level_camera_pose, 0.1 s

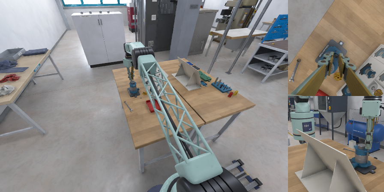R -145 690 1086, 0 100 0, 64 0 76, 18. Camera 858, 0 66 75, 100 0 0
R464673521500600500564500576018

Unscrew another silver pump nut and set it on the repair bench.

R464676521500600500564500577018
